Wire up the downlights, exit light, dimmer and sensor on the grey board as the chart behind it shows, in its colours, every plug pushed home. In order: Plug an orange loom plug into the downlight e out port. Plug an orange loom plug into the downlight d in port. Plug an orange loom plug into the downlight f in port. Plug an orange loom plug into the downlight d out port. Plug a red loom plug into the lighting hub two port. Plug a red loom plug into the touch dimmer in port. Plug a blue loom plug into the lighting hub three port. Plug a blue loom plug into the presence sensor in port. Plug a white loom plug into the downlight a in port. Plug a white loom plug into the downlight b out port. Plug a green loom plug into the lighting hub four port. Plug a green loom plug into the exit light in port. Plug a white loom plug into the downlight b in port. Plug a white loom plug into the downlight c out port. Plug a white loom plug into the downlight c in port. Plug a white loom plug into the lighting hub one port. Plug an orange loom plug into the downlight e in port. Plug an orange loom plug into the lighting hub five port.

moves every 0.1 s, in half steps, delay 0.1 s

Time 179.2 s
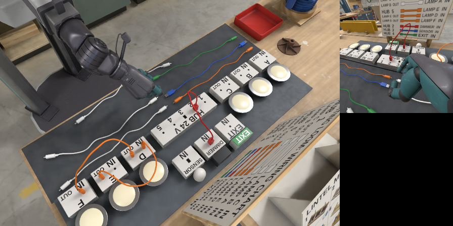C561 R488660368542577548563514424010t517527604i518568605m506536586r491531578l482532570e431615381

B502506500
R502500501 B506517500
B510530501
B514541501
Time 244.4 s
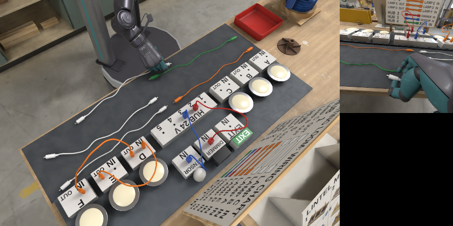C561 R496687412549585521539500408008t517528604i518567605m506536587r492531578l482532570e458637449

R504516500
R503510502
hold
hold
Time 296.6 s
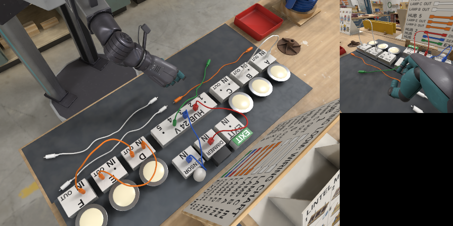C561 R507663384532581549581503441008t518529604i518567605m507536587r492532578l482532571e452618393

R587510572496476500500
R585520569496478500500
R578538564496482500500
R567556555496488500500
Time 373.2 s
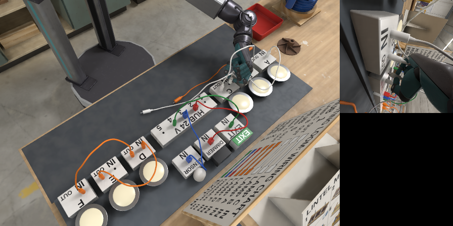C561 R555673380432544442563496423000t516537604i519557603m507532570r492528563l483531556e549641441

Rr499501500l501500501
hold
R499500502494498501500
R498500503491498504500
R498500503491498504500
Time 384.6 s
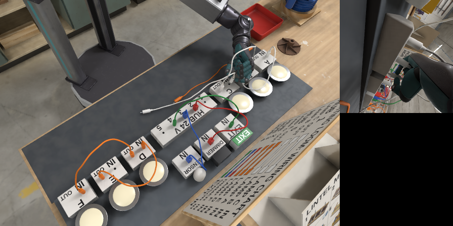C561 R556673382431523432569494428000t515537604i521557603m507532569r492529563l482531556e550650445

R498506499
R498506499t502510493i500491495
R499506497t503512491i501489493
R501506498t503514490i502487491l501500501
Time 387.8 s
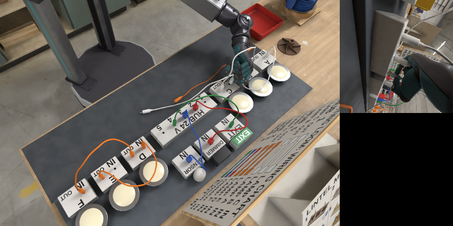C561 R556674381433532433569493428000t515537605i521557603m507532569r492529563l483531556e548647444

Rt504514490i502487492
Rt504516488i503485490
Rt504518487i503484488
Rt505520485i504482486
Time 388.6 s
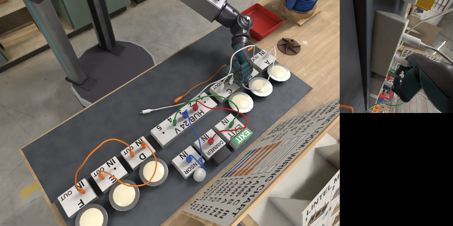C561 R556674381433533433568493428000t514538604i519557604m507532569r492529563l483531556e548648444

R499496497
R501492498
R500490500t504518487i503484488
Rt503513491i502488492
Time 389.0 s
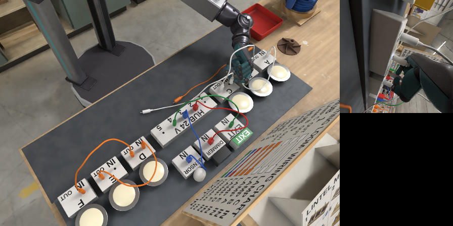C561 R556673381433532433569493428000t515538604i520557604m507532569r492529563l483531556e548647444

Rt502509494i501492495l501500500
R501498498
Rl501500501
hold
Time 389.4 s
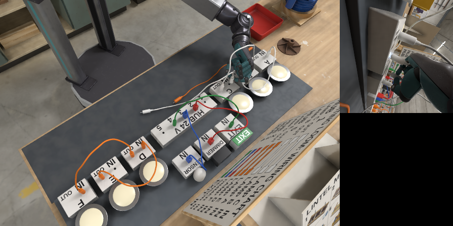C561 R556672381433532433569493428000t515537604i519557604m507532569r492529563l483531556e548646444

hold
R498496499
R498492499
R501488498
R500482500
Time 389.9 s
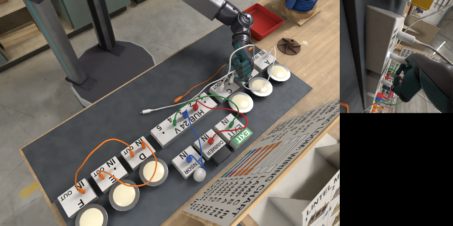C561 R555671381433532433569493428000t515537604i519557604m507532569r492528563l483531556e548645444

R495474504
R489470514501500498500
R473476535506500494500
R455486557511500490500
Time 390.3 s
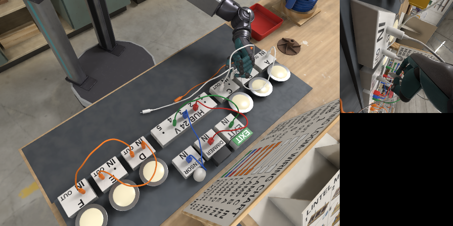C561 R555666382433533433569493428000t515537604i519557604m507532569r492528563l483531556e546641445

R444496571515500488500
R442504579517500484500t502511492i502489493
R454508575520500479500t502513491i503488492
R471510562525502475500t502515489i502486490
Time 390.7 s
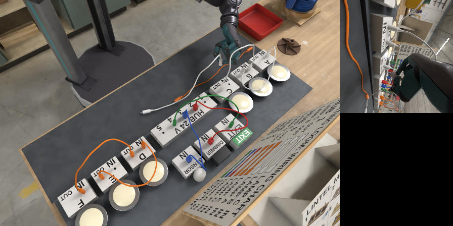C561 R544665397437545436569493428000t515537604i520557604m507532569r492528563l483531556e533634458

R490510543527502475500t503517488i502485489
R504508531528500473500t504519486i504483487
R509508524528500473500
R509508524528500473500i504482486
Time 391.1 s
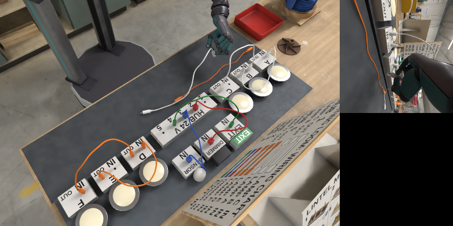C561 R541668408448567447567494426000t515537604i519557603m507532569r492528563l483531556e524627463

R510508522527498475500
R510506522527498475500
R509508524528500473500
R507508523527500472500
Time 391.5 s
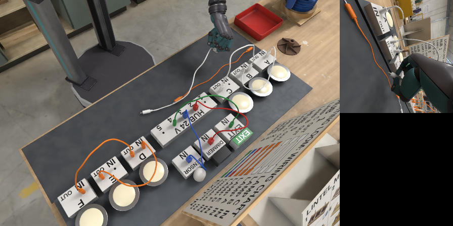C561 R543670413461583460567495426000t515537604i520557603m507532569r492528563l483531556e519621462

R508508521526498474500
R508510521527498475500
R508510521527500475500
R508510521527500472500
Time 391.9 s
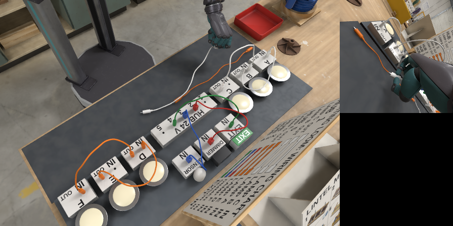C561 R546673420482596480567497426000t515537604i520557603m507532569r492528563l483531556e513619460

R507512523527498472500
R507514523528498473500
R510520522527500475500
R512530522526500474500
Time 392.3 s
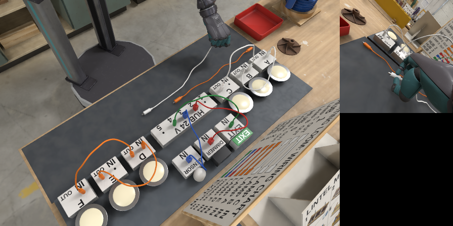C561 R548675426501600499567498426000t515537605i520557603m507532569r492528563l483531556e506620457

R512542519525498475500
R513548517524498477500
R512548512519500481500
R507544507513500487500
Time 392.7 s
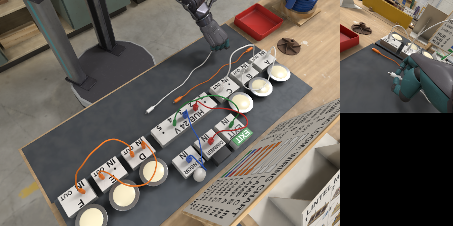C561 R552683432519597517567500426000t515537605i520557603m507532569r492528563l483531556e501628454

R504534505
R502522501t502516489i503486490
R500510500t501511492i502490493l501500500
Rt501509494i502492495
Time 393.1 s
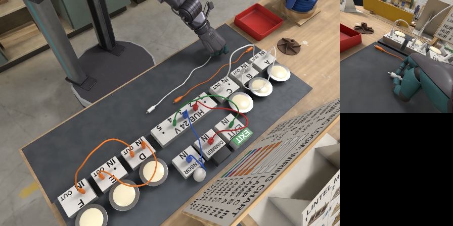C561 R553690433525594522567500426000t515537605i519557603m507532569r492528563l483531556e500635453

hold
R501502498l501500501
hold
Ri498493496
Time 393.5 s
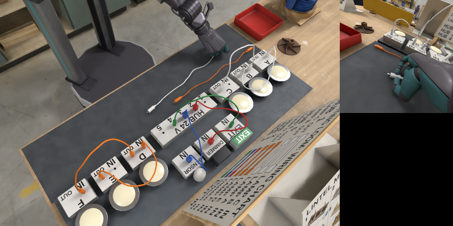C561 R553691433525594522567500426000t515537605i523557603m507532569r492528563l483531556e500635453

Rt501507496i498495497l500500501
Rt501502499i500498499r500500499
Rt500499500i502500500r500500499l501500500
Rt500499500i502500500r499500500l501500500
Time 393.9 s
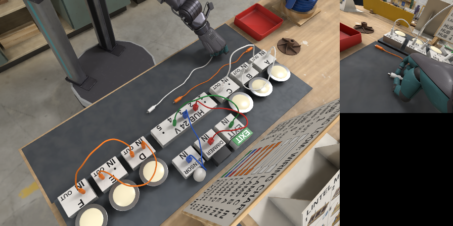C561 R553690433525594522567500426000t514537605i521557604m507532569r492528563l482531556e500635453

Rt500499500i501501500r499500500
Rt500498500r499500500
Rt501496500i500504501m500500504r500500503l500500502
Rt501493501i499508502m500501508r500501505l501499505
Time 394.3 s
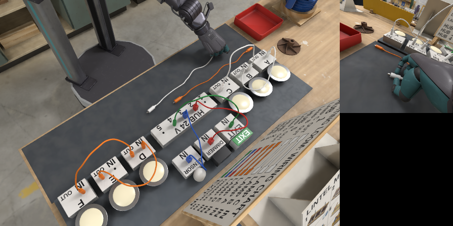C561 R553691433525594522567500426000t515536605i523558604m507532569r492528563l482531556e500635453

Rt502493501i497509502m500502510r500501505l500500508
Rt502496500i496505501m499502509r500502509l500500507
Rt501499499m499503508l500502508
Rt501500499m499502506r499502506
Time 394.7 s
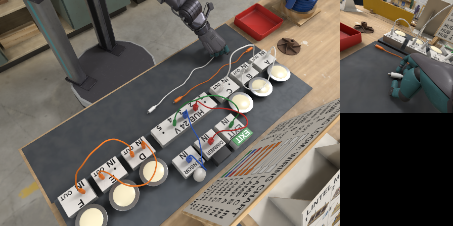C561 R553691433525594522567500426007t517528605i520567606m507534580r492529571l482530563e500636453

Ri499500499m500502504l500501503
Rr500501502l500501502
Ri499500500r500500501l500501502
Rm500500501l500501502
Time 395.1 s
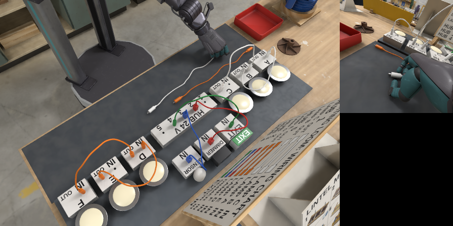C561 R553691433525594522567500426008t517528604i518567605m506536586r491531577l482532568e500636453

hold
hold
R499502497506494499500l500500501
R500502496509488494500
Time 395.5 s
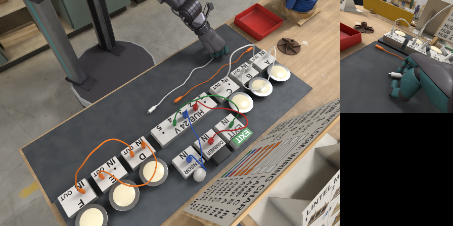C561 R553691433525594522567500426008t517528604i518567605m506536587r491531578l482532569e500636453

R501502494512482491500
R501502494514478490500
R501502494515476488500
R501502494515476488500
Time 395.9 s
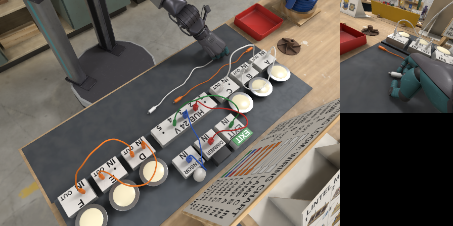C561 R553691433527591533576501435008t518528604i518567605m506536587r491531578l481532570e498637446

R501496491512480491500
R501490491509486494500
R503496495505492496500
R501508498
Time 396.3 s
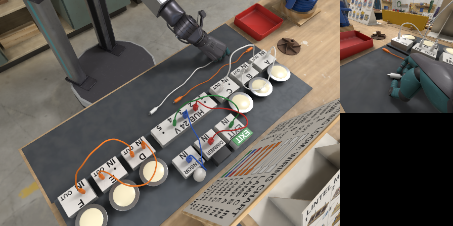C561 R553690432527585544585500447008t518528604i518567605m506536587r491531578l481532570e497639437

R501512498
R501508498
hold
hold
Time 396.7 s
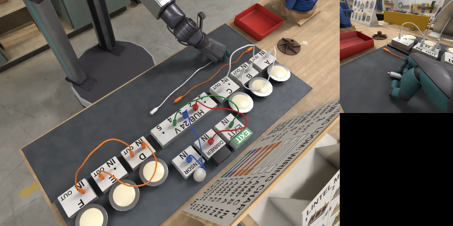C561 R554691432528585545585500448008t518528604i518566605m506536587r491531578l481532570e498641436

R500504500502500501500t500504500i500497500
Rt500505500i500496500
hold
R501504498t500503500i501496500
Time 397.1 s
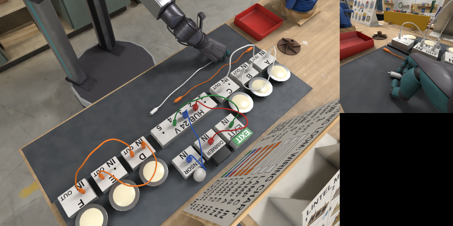C561 R554691432527584546585500448004t518531604i518564605m506536587r491531578l481532570e498641436

Ri501496500
Rt500502500i501495499
Rt499503500i500495499
Rt499502499i500497498
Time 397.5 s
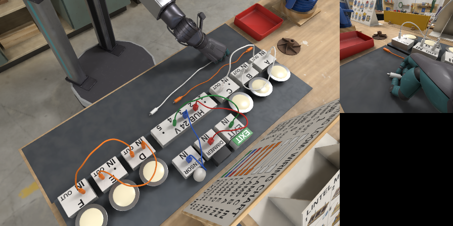C561 R554691432527584546585501448000t518534604i519560604m506536587r491531578l481532570e498641436

Rt500509495i502490494m500499497r500499496l501500498
Rt501516491i503485489m500498496l502499496
Rt502518490i504483489m500498496r500499496
Ri503484489m500498496r500499496l502500496
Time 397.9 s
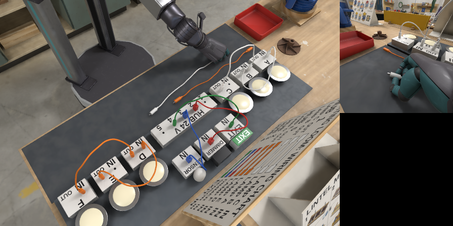C561 R554691432527585546585501448000t518535604i519558603m506535585r491531576l482532569e498641436

Rm500498496r500499496l502500496
Rt501518489m500499496r500499496l501499496
Rm500499496r500499496l500499496
Rm500499496r500499496l500499496
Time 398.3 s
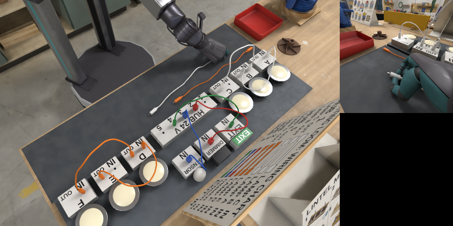C561 R554691432527584546585501448000t519536605i519556603m506533579r491530572l484531562e498641436

Rm500499496r500499496
Rm500499496r500500496l501501498
Rm500500496r500500496
hold
Rm500501498r500500497
Rt501515490r500500497l501499504
hold
Rl501499504
